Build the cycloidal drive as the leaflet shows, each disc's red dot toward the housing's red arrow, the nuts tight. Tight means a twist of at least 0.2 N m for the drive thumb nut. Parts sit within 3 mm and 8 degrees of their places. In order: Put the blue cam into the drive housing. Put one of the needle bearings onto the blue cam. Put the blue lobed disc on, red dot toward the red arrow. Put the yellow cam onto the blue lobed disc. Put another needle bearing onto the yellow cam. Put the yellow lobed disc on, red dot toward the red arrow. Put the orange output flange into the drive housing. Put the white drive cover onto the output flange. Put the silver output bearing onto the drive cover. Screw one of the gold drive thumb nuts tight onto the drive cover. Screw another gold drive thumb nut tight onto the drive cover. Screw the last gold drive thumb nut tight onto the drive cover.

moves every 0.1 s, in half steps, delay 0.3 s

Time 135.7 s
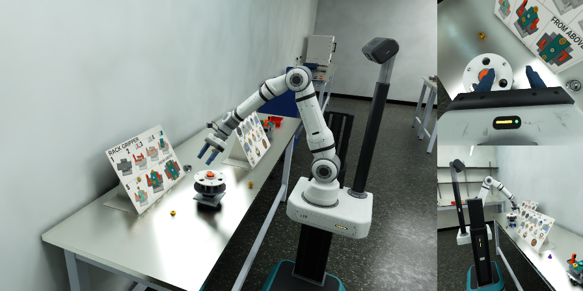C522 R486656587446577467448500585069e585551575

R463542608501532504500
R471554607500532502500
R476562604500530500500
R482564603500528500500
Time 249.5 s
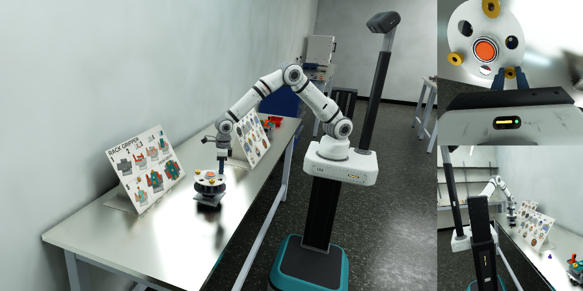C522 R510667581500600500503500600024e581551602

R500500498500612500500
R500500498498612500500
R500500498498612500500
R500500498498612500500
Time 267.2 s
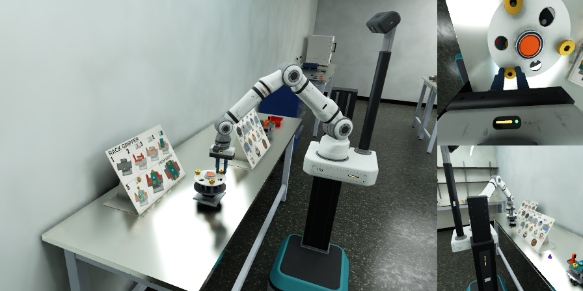C522 R510668581500600500407500536024e580551602

R500498498500526502500
hold
hold
R500498498500498500511
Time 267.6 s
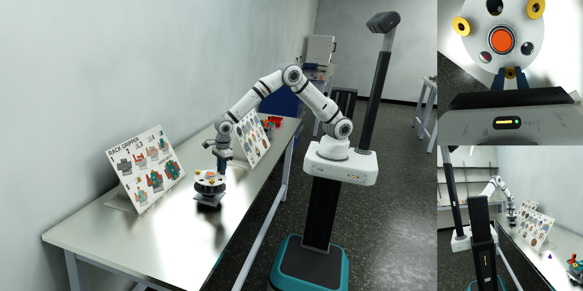C522 R510668581500600500451500587024e580551601

hold
hold
hold
R500500502500492500500
R500500502500456500500
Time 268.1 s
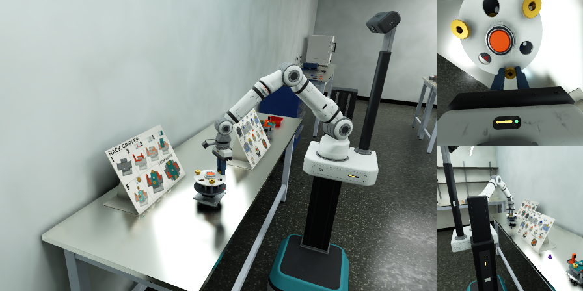C522 R510668581500600500453500588026e580551601

R500500502500418500500
R500500500500398500500
R500500500500394500500
R500500500500392500500
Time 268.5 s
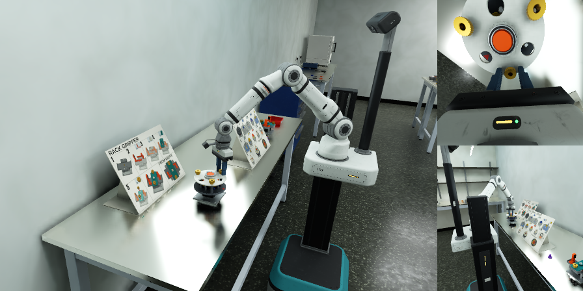C522 R510668581500600500441500581035e580551601

R500500500500392500500
R500500500500394500500
R500500500500394500500
R500498500500394500500
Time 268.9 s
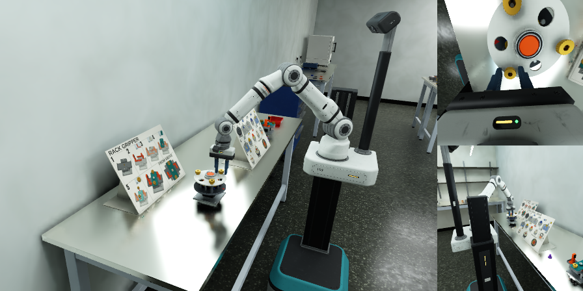C522 R510668581500600500402500517035e580551601

R500498500502394500500
R500500500502394500500
R500500500500392500500
R500500500500392500500
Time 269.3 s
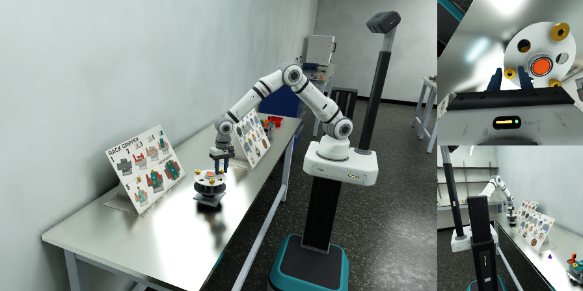C522 R510668581500600499418500443035e580551602

R500500502500394500500
R500500500502394500500
R500500500502400500500
R500498500500436500500
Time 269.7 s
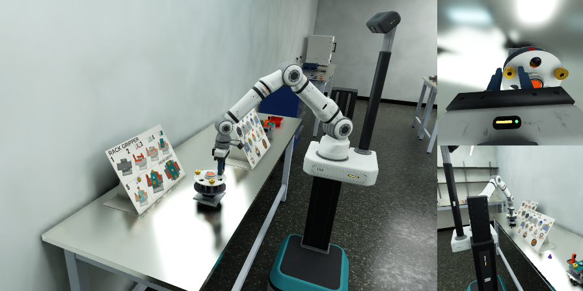C522 R510668581500600500483500402035e580551602

hold
hold
R500500500500500500465
hold
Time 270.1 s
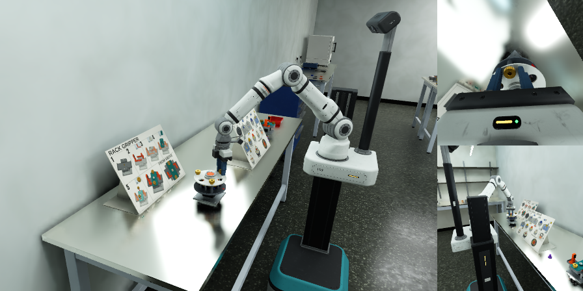C522 R510668581500600500547500412035e580551602

hold
hold
hold
hold
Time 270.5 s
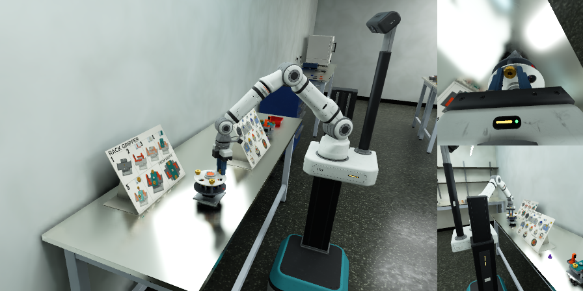C522 R510668581500600500548500412025e580551602

R500500500500508500500
R500500500500544500500
R502500500500584500500
R502500500500602500500
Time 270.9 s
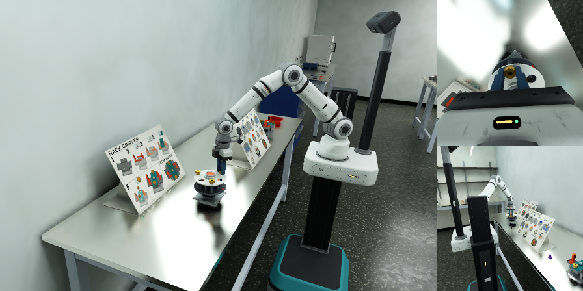C522 R510668581500600500548500412024e580551602

R502500500500606500500
R502500500500606500500
R502500498498606500500
R502500498498608500500
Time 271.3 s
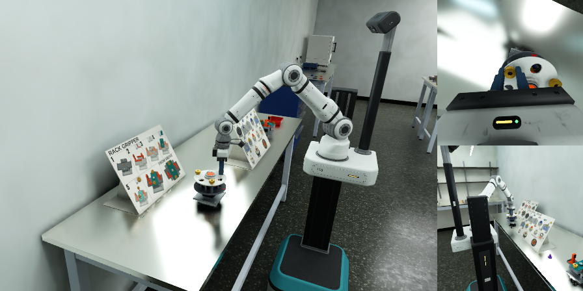C522 R510668581500600500490500401024e580551602

R502500498498608500500
R500500498498606500500
R500500498498606500500
R500500498498606500500
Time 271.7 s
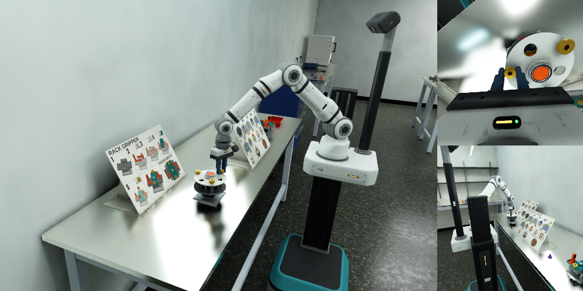C522 R510668581500600500422500437024e580551601

R500500498498608500500
R500500498498608502500
R500500498500600502500
R500500498500564500500
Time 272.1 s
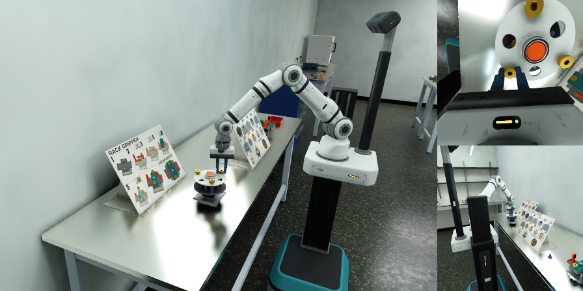C522 R510668581500600500401500510024e580551602

R500500500500526500500
hold
hold
R500500500500546500500
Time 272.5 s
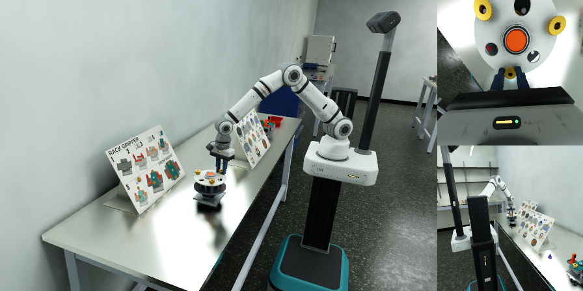C522 R510668581500600500421500562025e580551601

R500500500500582500500
R500500500500562500500
R500500500500524500500
hold
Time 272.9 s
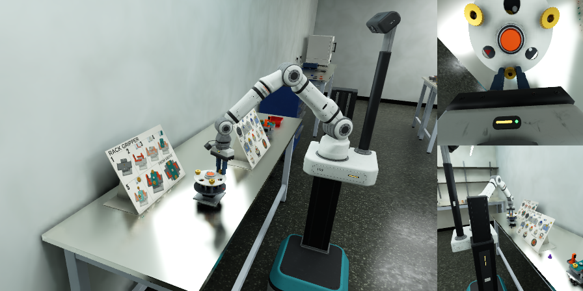C522 R510668581500600500437500577025e580551601

hold
hold
R500500500500500500514
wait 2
R498498500
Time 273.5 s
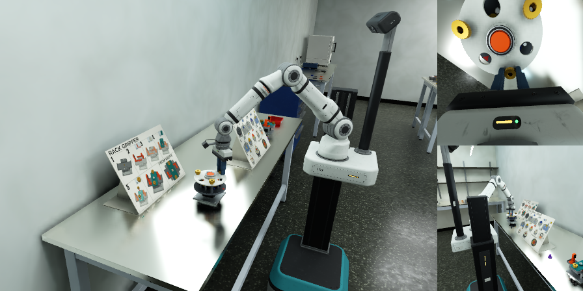C522 R510668581500600500452500588024e580551601

hold
R500500500
hold
hold
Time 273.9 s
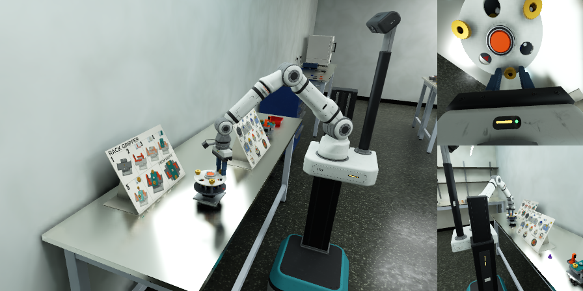C522 R510668581500600500452500588038e580551601

hold
R500492500
R500484500
R502468498498500500500
R506454495494500501507
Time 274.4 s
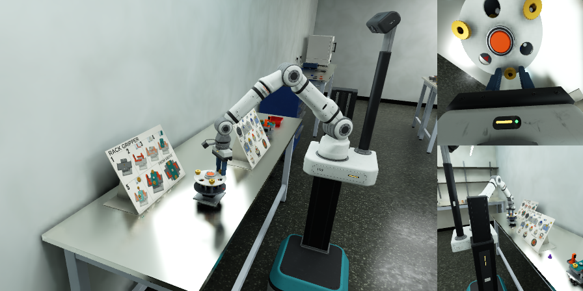C522 R510668581500600500452500588038e580552601

R512444483484494504500
R517440468473488509517
R517442454460486517500
R515444452453486527512
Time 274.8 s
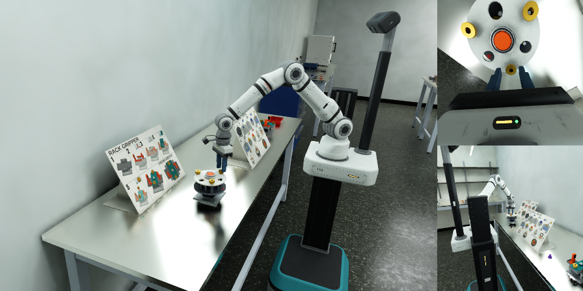C522 R510662580500600498452502588038e583548602

R509444469458490537500
R501442492469496544512
R498450522481504544500
R501462544493512541506
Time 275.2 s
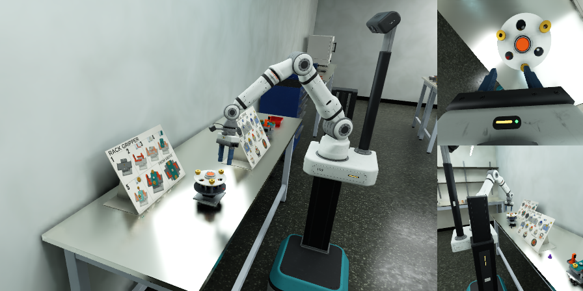C522 R513650572488595472443517580064e592538607

R504482552502514532500
R507500547506512521500
R506514532505508511500
R504516516504504504500
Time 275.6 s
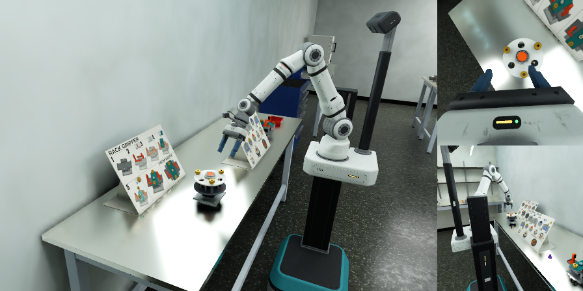C522 R514640575459582460440509579080e605529613

R501512506
R500504500
hold
hold
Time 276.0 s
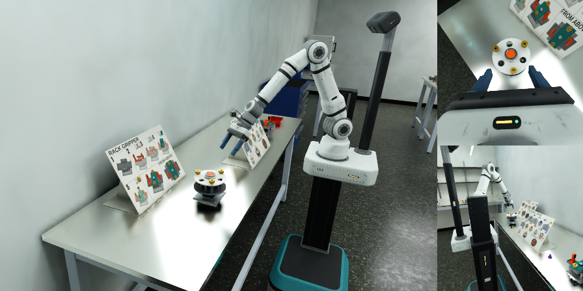C522 R515641582449579466445500583080e608527615

hold
R500500500
hold
hold
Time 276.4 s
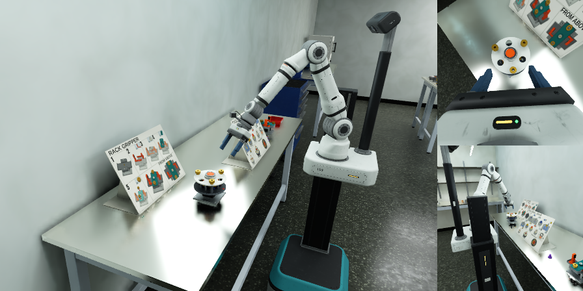C522 R515642582449579466445500583080e608527614

hold
hold
hold
hold
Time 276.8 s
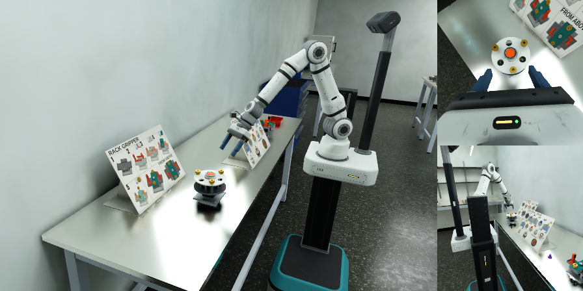C522 R515642582449579466445500583080e608527614

done
